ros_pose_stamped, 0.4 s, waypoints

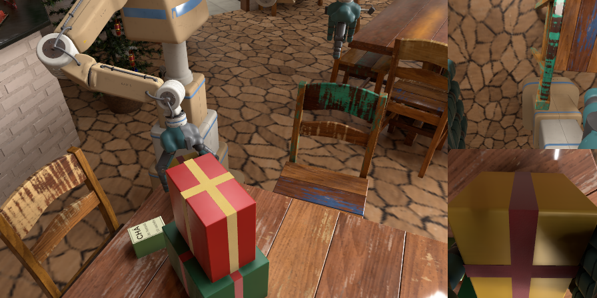R 281 -558 888, 16 -17 -97, 70 71 -1, 115, tips 0 -73 181, 43 68 184, 14 68 184, -14 68 184, -43 68 184. L 653 242 1028, 0 0 -100, 0 -100 0, 156, tips 0 97 180, 43 -93 183, 14 -93 183, -14 -93 183, -43 -93 183. Camera 675 -1293 1636, -27 74 -62, 95 31 -5
right_pose: {position: {x: 0.2813, y: -0.5577, z: 0.8879}, orientation: {x: 0.376, y: 0.919, z: -0.049, w: 0.109}}
right_gripper: {position: 0.1147}
right_thumb: {thumb_x: 0.0000, thumb_y: -0.0726, thumb_z: 0.1806}
right_index: {index_x: 0.0427, index_y: 0.0679, index_z: 0.1835}
right_middle: {middle_x: 0.0142, middle_y: 0.0679, middle_z: 0.1835}
right_ring: {ring_x: -0.0142, ring_y: 0.0679, ring_z: 0.1835}
right_little: {little_x: -0.0427, little_y: 0.0679, little_z: 0.1835}
left_pose: {position: {x: 0.6527, y: 0.2416, z: 1.0281}, orientation: {x: -1.000, y: -0.001, z: 0.001, w: 0.001}}
left_gripper: {position: 0.1564}
left_thumb: {thumb_x: 0.0000, thumb_y: 0.0966, thumb_z: 0.1802}
left_index: {index_x: 0.0427, index_y: -0.0934, index_z: 0.1834}
left_middle: {middle_x: 0.0142, middle_y: -0.0934, middle_z: 0.1834}
left_ring: {ring_x: -0.0142, ring_y: -0.0934, ring_z: 0.1834}
left_little: {little_x: -0.0427, little_y: -0.0934, little_z: 0.1834}

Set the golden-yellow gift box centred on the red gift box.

right_pose: {position: {x: 0.3409, y: -0.5449, z: 1.0292}, orientation: {x: 0.371, y: 0.921, z: -0.047, w: 0.109}}
right_gripper: {position: 0.0998}
right_thumb: {thumb_x: 0.0000, thumb_y: -0.0667, thumb_z: 0.1822}
right_index: {index_x: 0.0427, index_y: 0.0649, index_z: 0.1837}
right_middle: {middle_x: 0.0142, middle_y: 0.0649, middle_z: 0.1837}
right_ring: {ring_x: -0.0142, ring_y: 0.0638, ring_z: 0.1837}
right_little: {little_x: -0.0427, little_y: 0.0648, little_z: 0.1837}
left_pose: {position: {x: 0.6531, y: 0.2418, z: 1.0280}, orientation: {x: -1.000, y: -0.001, z: 0.001, w: 0.001}}
